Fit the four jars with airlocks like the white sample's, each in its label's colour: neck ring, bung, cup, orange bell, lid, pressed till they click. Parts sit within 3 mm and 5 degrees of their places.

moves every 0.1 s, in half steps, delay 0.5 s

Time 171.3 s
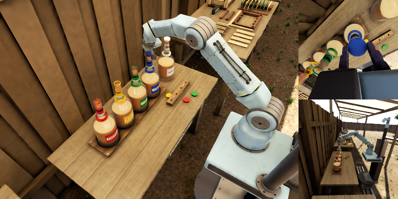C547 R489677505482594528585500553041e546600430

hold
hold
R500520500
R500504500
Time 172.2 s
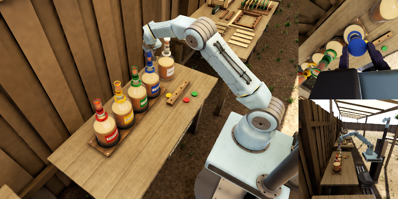C547 R489678505482594531585499553041e545601429

hold
R497498497
R496496494
R502490490
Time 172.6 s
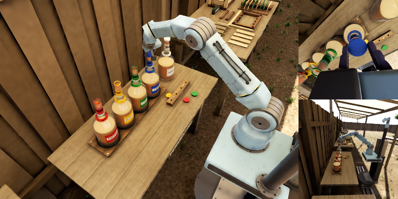C547 R489678505483594529585499553048e545601430

R514484486
R538478489
R563480492
R586496494
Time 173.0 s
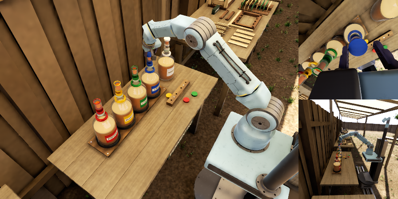C547 R489677504483594529585499553056e545601430

R599514493
R605532495500502500500
R598546495
R592560495500502500500
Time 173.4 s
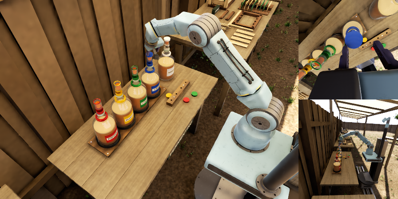C547 R495674502483594529585499553056e548596427

R587566497
R582574497500502500500
R574578496
R570582497498502499500
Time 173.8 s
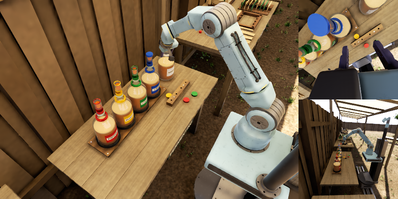C547 R515678501483594529585500552056e559587427

R567586498
R563588498500502500500
R561592498
R559592497500502500500
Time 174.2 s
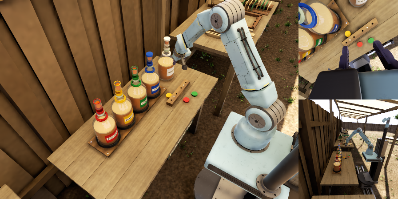C547 R534693501483594530586500551056e567586433

R555592497
R552596499500502500500
R549594500
R541588499
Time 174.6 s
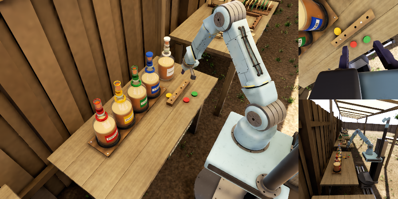C547 R548712500483594529587500550056e575592446

R533576498502502501500
R522558498
R511536500
R502516501
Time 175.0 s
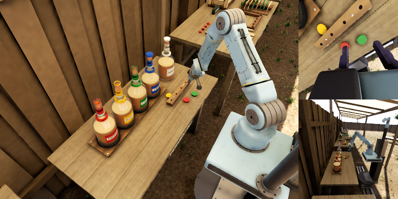C547 R560732500484594529587500549056e583605460

R500504500
hold
hold
R500514500
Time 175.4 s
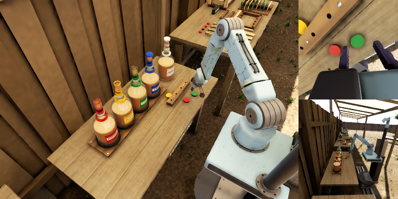C547 R566747500483594530588500548056e589619469

R500528500
R499540502
R499544502
R500540500
R503528499500500500472
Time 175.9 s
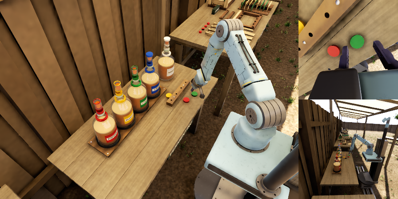C547 R566748500484594530588500548056e589621470

R502516501
R503506503
hold
hold
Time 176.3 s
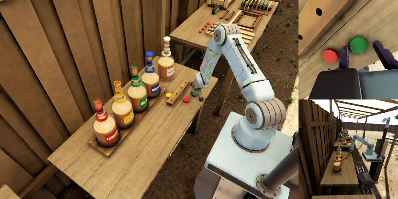C547 R566757500484594530588500548056e588628473

hold
R500496500
R498484499
R494468498
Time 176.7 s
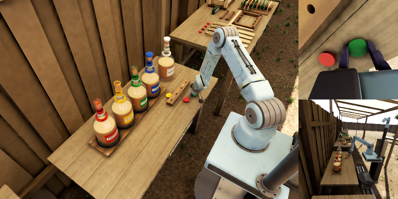C547 R567760500484594530588500548042e589632474

R482448495500498500500
R468434490500496500500
R454420486502496501500
R446416485501496503500
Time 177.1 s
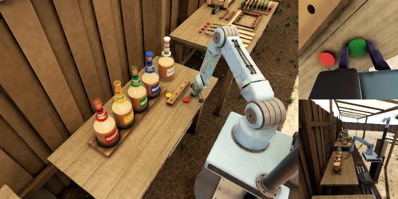C547 R567760500484594530588500548041e589632474

R439414485501494503500
R437418484502494501500
R436420482502494501500
R433420480504494501500
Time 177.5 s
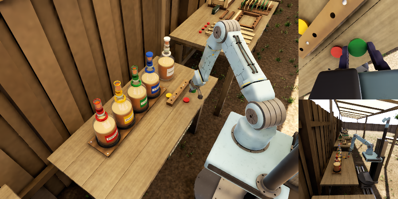C547 R562747499483594530587500550041e586622470

R430422482504492501500
R427424483503492503500
R425424482503494503500
R426426480501494503500
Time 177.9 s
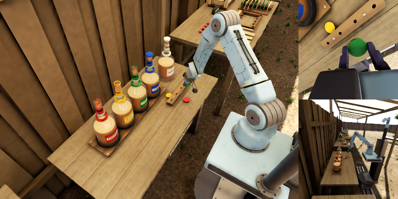C547 R549729495480593531585500553041e578606459

R424428481502492501500
R424430481504492501500
R421432478503492503500
R419434477503492503500
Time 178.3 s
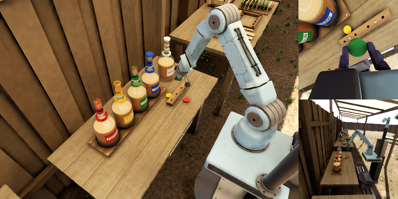C547 R533712491477592532582500558041e569594445

R416436478504494501500e462490438
R414440478504494501500e460496442
R412444477503494503500e464502450
R410446478503494503500
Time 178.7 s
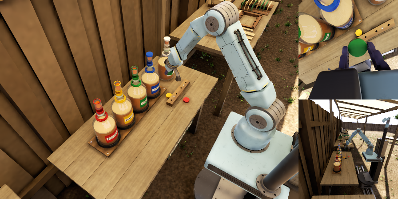C547 R517696486474591533578500562041e562587430

R409450476501494503500
R407454475501494503500
R414466478502494501500
R424478481502496501500
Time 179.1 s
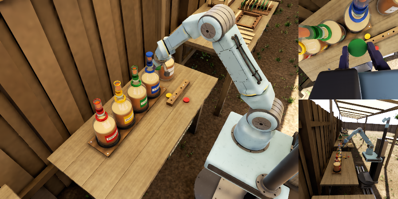C547 R499682481471590533575500566041e554584417

R447492486
R472502494
R490504498
hold
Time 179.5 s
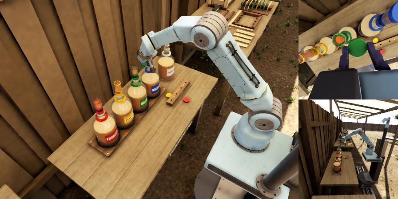C547 R479672476468589533572500569041e547587409

hold
R500500500
R500502500
R501508496
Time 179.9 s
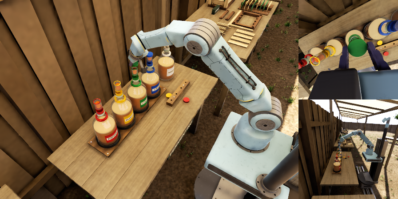C547 R469670473467588533571500570041e541591406

R504514495
R502518494
R501520498
R500516500
R499510502
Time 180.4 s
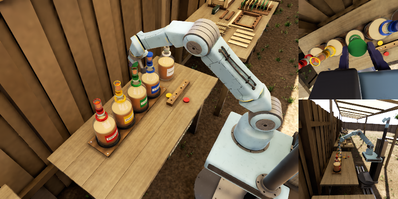C547 R469671473467588533571500570041e541591406

R499504502502500501500
R497504503500500500500
R497504503494500493500
R499504502489500489500
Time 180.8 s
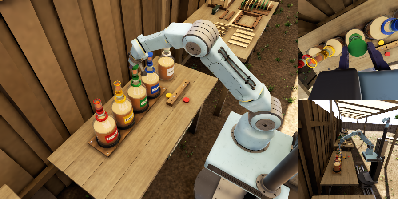C547 R469675472467589533571500570041e540592406

R500504500487500489500
R500504500487500489500
R500504500492500493500
hold
